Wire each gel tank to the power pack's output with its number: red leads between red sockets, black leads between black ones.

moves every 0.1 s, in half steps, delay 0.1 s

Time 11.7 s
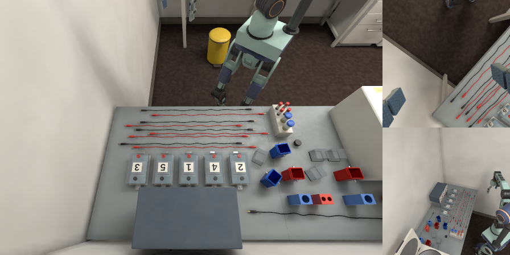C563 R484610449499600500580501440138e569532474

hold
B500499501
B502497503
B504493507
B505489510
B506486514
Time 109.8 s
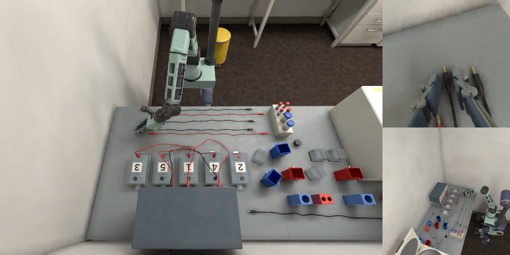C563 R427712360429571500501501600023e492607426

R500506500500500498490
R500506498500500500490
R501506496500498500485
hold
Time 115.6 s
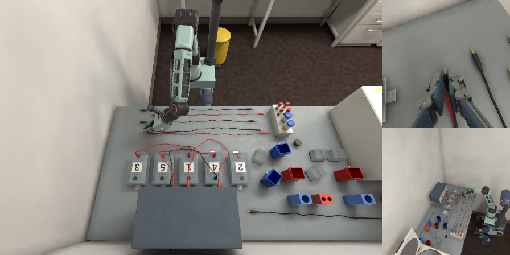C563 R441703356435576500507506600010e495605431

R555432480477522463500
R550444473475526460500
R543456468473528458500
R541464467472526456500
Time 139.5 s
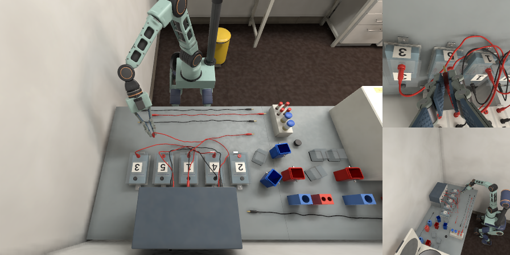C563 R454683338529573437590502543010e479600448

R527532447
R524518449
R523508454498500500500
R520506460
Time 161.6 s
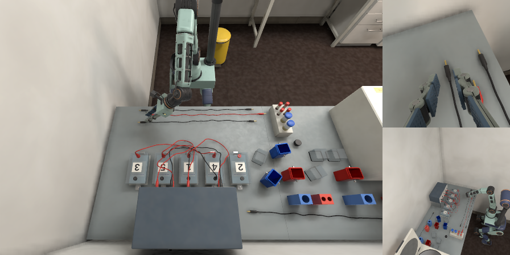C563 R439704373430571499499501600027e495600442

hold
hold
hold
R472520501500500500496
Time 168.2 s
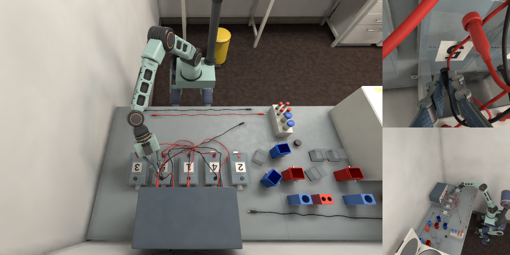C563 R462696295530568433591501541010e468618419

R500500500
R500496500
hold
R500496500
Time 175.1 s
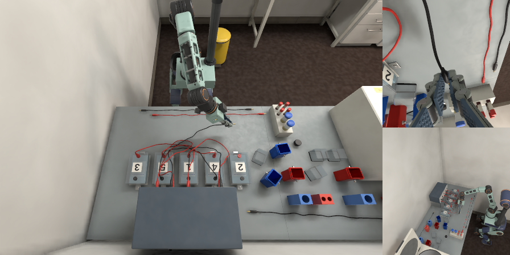C563 R540688354557582495508501600010e490601441

R392458449500558500500
R392460449500558502500
R394460451500558502500
R394460451500558500500
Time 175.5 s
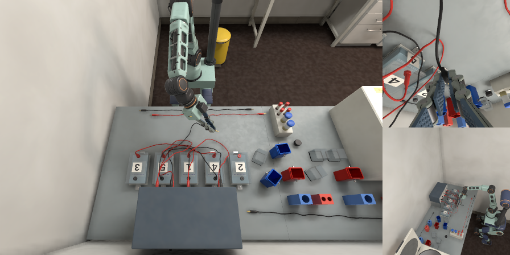C563 R517679344550582471550500587010e490598449

R396462451500556500500
R394462449500558502500
R392460451500558502500
R390458450498558500500
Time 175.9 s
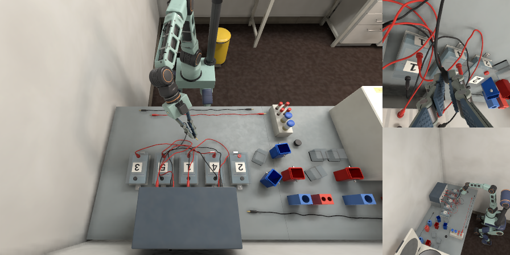C563 R494670333534582453581500558010e489598450

R389460444498558500500
R397466430500554500500
R407476417500550502500
R435494402500538502500
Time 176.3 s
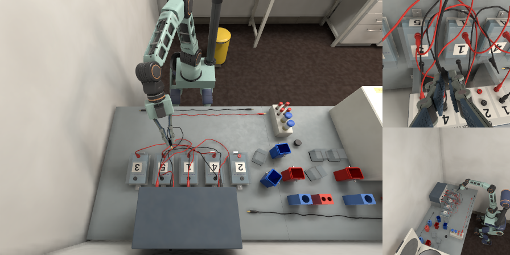C563 R470662319512582444598500521010e486601441

R463508393498526502500
R487518399498518500500
R500520415496510501500
R503516435496506501500
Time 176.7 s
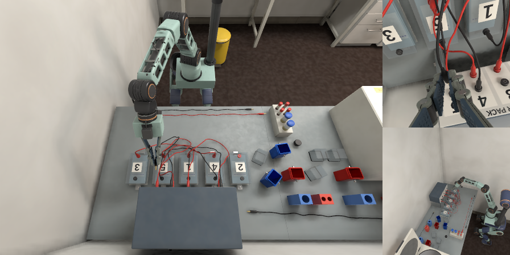C563 R463663298501582443600500502010e483612421

R504514451498504500500
R502508473
hold
R500498500
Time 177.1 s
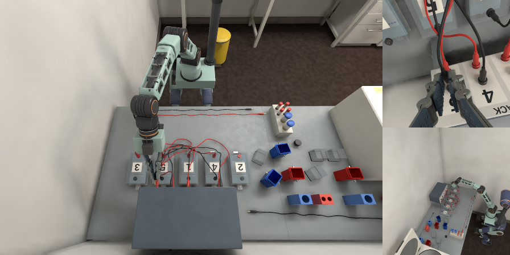C563 R463666289500581442600500500010e483616415

hold
hold
hold
R501500494
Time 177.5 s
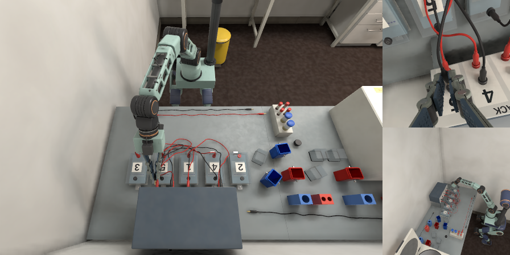C563 R463665289500581442600500500010e483616415

R502500487
R502500486
R500500486
R499500480
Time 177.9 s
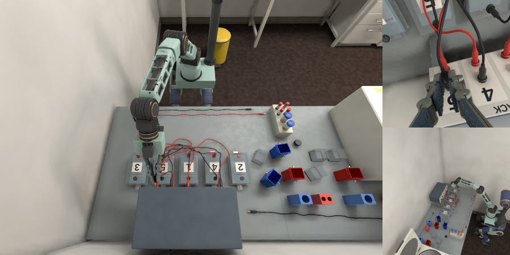C563 R463665287500581442600500500010e483619412

R502500473
R501500469
R501500467
R501502469
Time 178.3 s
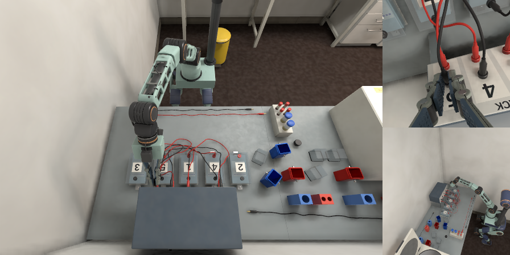C563 R463665283500583444600500500010e482625406

hold
hold
hold
R500500486
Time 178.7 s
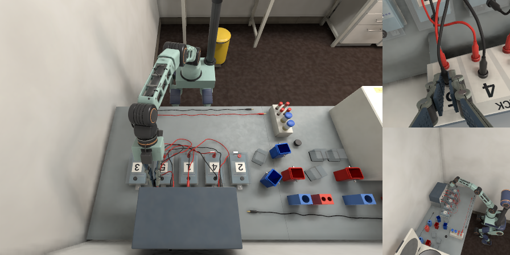C563 R463665283500583444600500500010e482626405

R501500494
R500500498
R500500502
hold
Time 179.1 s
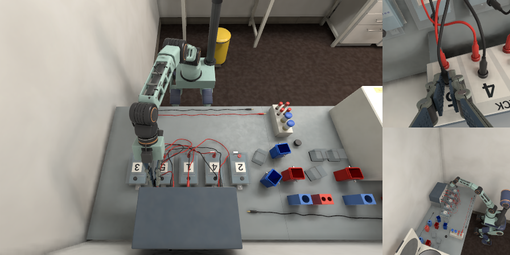C563 R463665283500582442600500500010e482623408

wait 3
R500498502
R501498504
hold
hold
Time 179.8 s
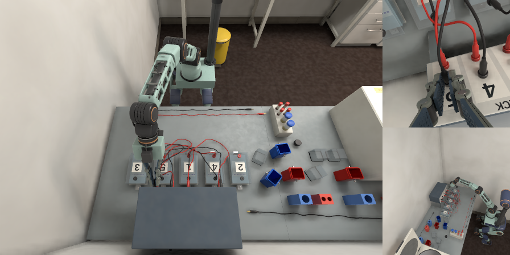C563 R463665283500581442600500500010e482622409

R501498504500500500514
hold
hold
hold
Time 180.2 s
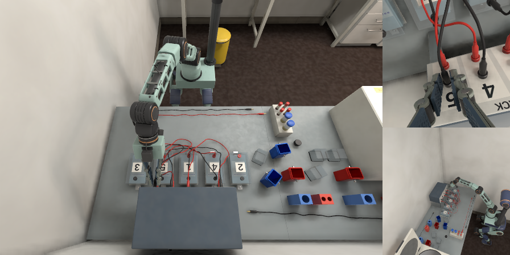C563 R463665284500581442600500500024e483621409

hold
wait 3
R500500498
hold
hold
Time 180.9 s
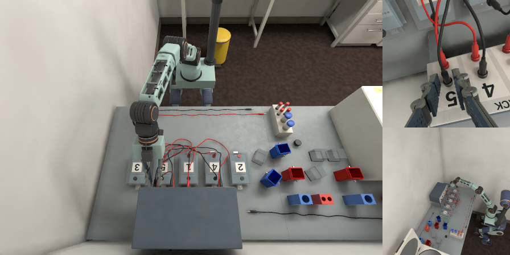C563 R463665283500581442600500500024e482622409

hold
R500476514
R503450530
R508428547502502498500
R520432557505506495500
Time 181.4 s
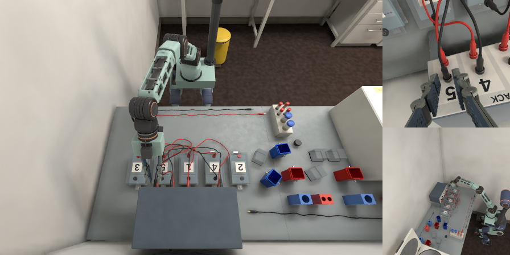C563 R464658288500581441600500499024e483617414

R549462571512512490500
R578498578518520485500
R595524579523524480500
R596534577523526478500
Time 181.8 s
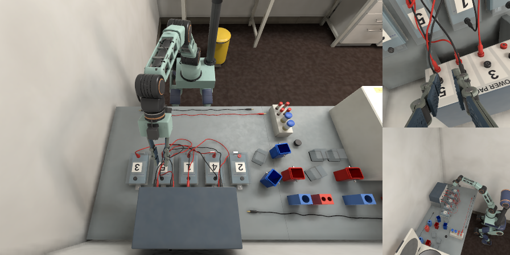C563 R476652303501586449599491488024e491608425

R596540575524526476500
R598538575526526475500
R598538573526528475500
R598538573526528475500
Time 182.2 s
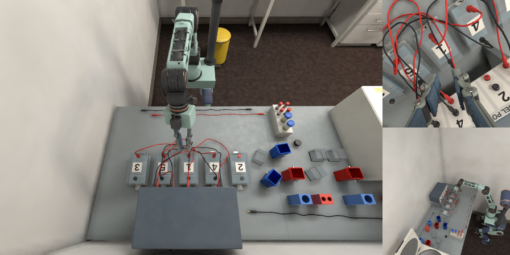C563 R497660320509593464591478466024e497604433

R598538577526528475500
R596538575526528475500
R598538575526528473500
R596536573526528475500
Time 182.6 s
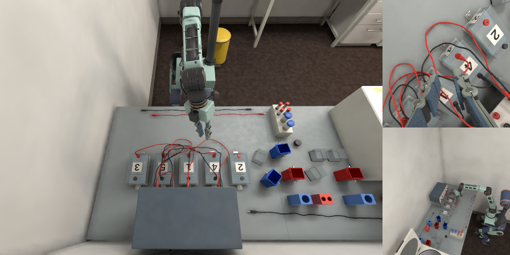C563 R518669336520596478577471443024e500601439

R596536573526530475500
R598536573526530473503
R596536573526528473500
R598536573526526475500
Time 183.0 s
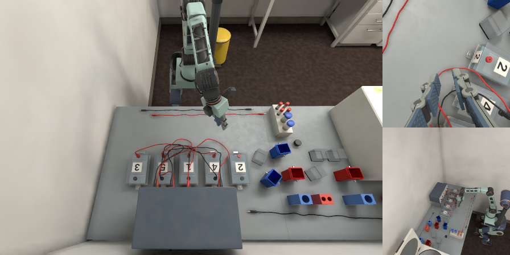C563 R539677352535593490556471422024e502599445

R598536573524528476500
R598536573524528476500
R596536575524526476500
R596536573523526478500
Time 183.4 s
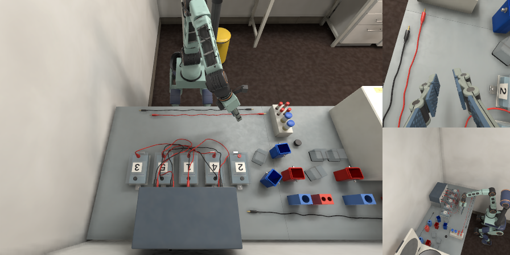C563 R561685368550587498533479408027e503598450

R595538571523526478500
R592542565521524478500
R579548547519522481500
R565552534515518483500
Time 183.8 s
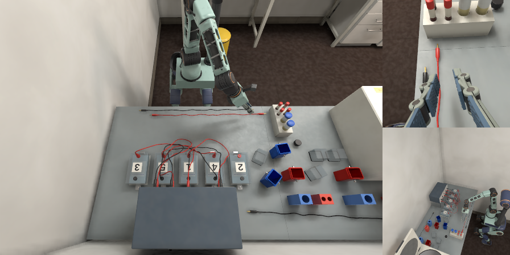C563 R581694383563578501512491401027e505598451

R547554514512514486500
R531546505510512488500
R516528499
hold
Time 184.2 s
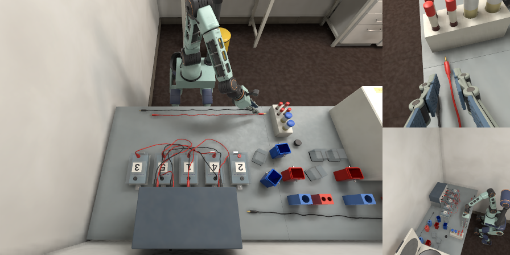C563 R590705386570571501501500400027e507600444

R500500498
hold
hold
hold
R516510501500500500497
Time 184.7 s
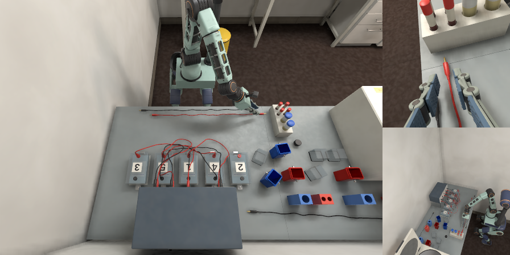C563 R590705386570571500501499400027e507600444

R535520500500500500496
R542526499
R536524498500502500500
R524520500
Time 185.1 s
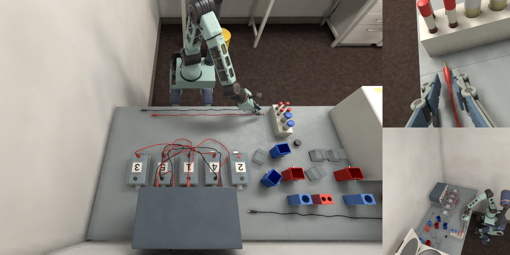C563 R597709385570571501501500400023e511602439

R513516502
R504512499
R502510500
hold
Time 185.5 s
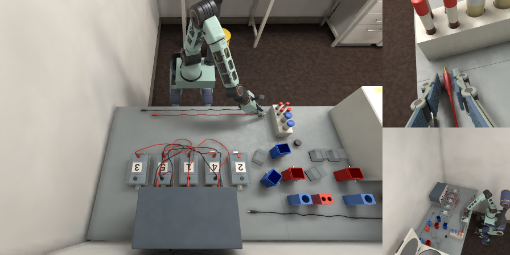C563 R600712385570571500501500400023e511603436

hold
R500504500500500500490
R500504500500500500490
R500504500500500500490
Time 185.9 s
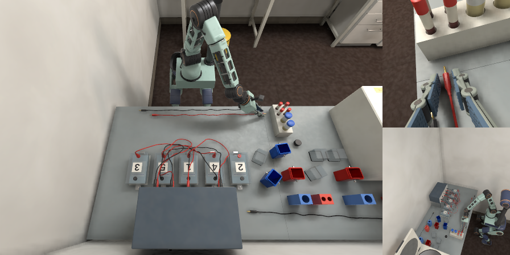C563 R600712386571571500501500400016e511603436

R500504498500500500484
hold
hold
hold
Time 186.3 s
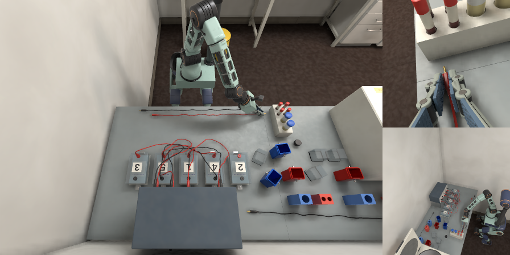C563 R600713386571570500501500400010e511603436

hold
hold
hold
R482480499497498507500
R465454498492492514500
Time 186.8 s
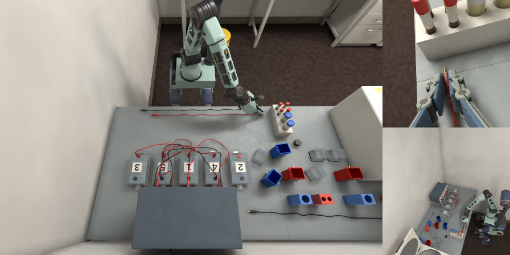C563 R598711385570572500501499400010e511602438

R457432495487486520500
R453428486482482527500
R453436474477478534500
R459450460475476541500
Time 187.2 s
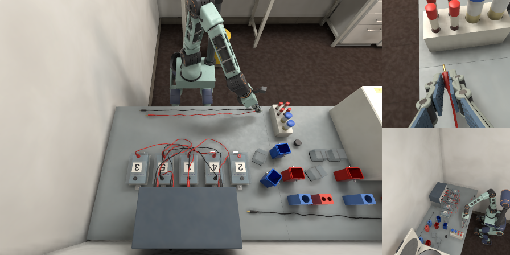C563 R589697382555583498515487402010e508598450

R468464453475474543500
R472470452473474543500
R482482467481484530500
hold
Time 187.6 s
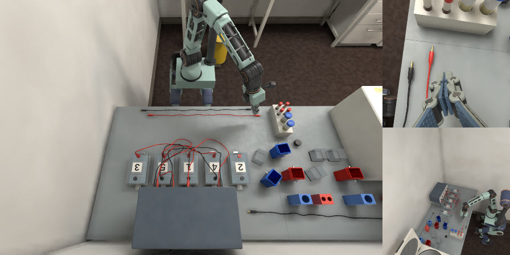C563 R583690374531594490536478409000e511599449

hold
hold
R501508506505506491510
R502518512511512482500
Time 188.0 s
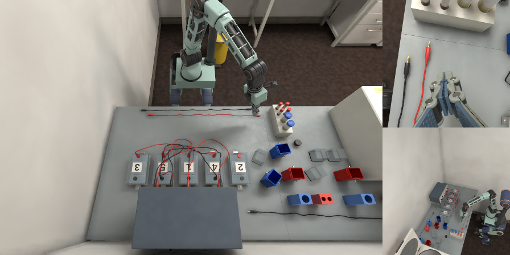C563 R583691374533594490534478409000e511599449

R503526516516516475500
R507530519519518470509
R506534521521520468500
R506536523521522466508
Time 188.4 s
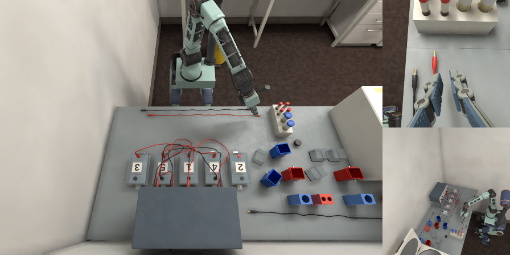C563 R584697378551586497518486403018e508599448

R506532521521522466500
R503526518517518471504
R502522512514514477500
R504518511511512484500
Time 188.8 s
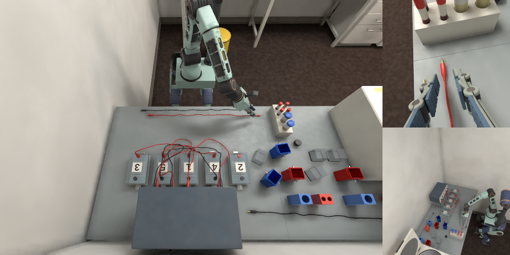C563 R585704382568574499502496400027e506599445

R503510506507506491500
R500502502
hold
hold
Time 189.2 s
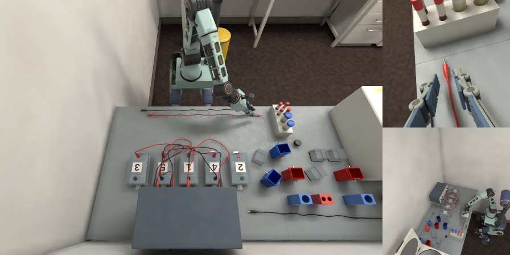C563 R585705383571571499499499400027e506600444

hold
R529498501500502500496
R551500501
R547520502
R526538500
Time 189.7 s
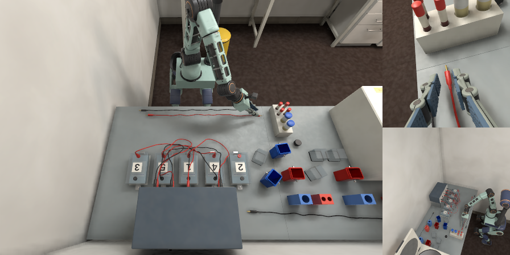C563 R592705383571571499499499400023e508601441

R510538500
R502524500
R500514500
R500508500
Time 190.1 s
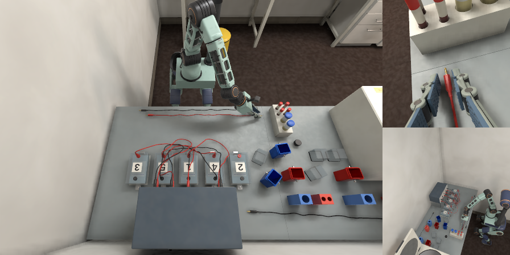C563 R594712383571571499498499400023e510603437

hold
hold
R500504500500502500490
R500504500500502500490
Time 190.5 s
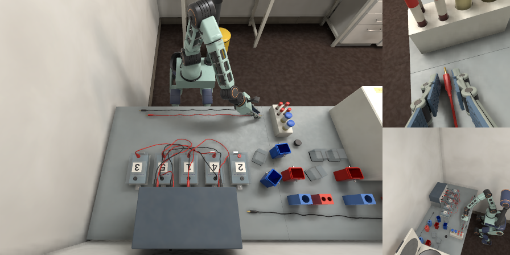C563 R594712383571570498498499400022e510603437

R500504498500500502490
R500504498500500502486
hold
hold
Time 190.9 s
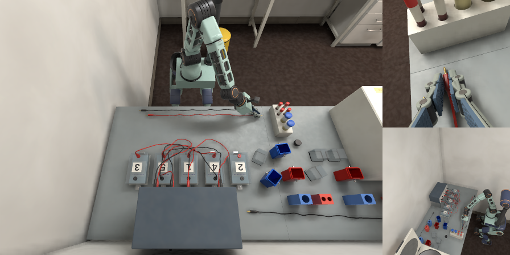C563 R594713383571571498498500400010e510603437

hold
hold
hold
hold
R482480501497496507500
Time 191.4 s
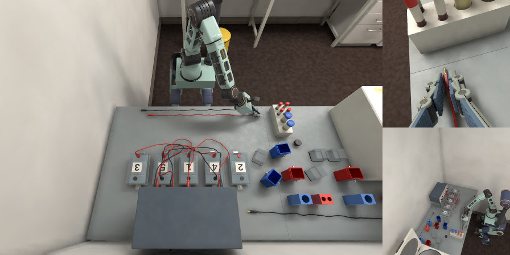C563 R594713383571571498498500400010e510603437

R465454500492492512500
R457432495487486518500
R455430487484482527500
R459440475480478536500
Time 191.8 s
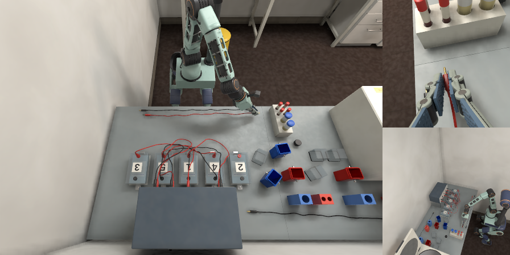C563 R586700382561579497508491401010e507599449

R465452463475474543500
R474464456473474545500
R478468455473474543500
R482474454473474543500
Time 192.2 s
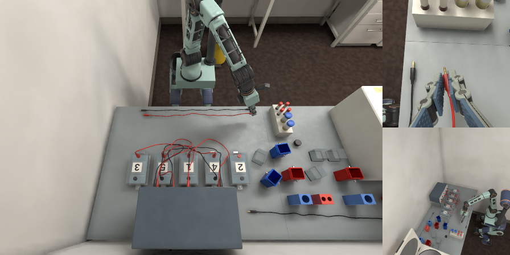C563 R580691373535593490531479407010e509599450

R484478454473472543500
R488480455473472543500
R487480458473474543500
R487478458473474541500
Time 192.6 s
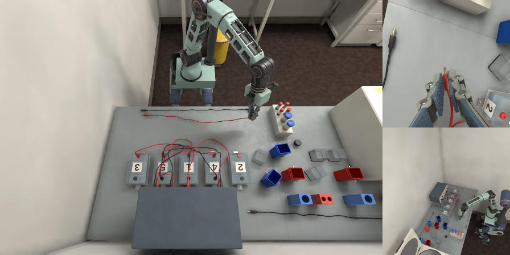C563 R576686364507597475556476421010e516600446

R486478456473474541500
R488478453473472543500
R488480453473472543500
R483484450473474543500
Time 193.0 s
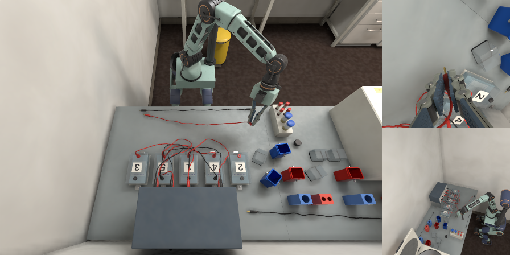C563 R574682354485589456577483439010e522603444

R480488441473474541500
R474506429478476536500
R468526422482482527500
R469540428489488518500
